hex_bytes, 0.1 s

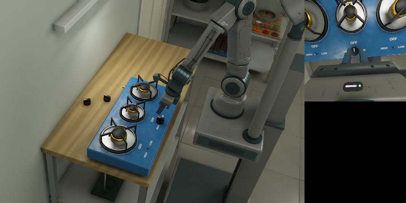R 160 1106 1204, -28 96 9, 31 0 95, 24. Base. Camera 1246, 7 66 75, 99 -11 0

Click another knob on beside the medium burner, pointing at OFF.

91E85E7F07F37A981AC8D800800800
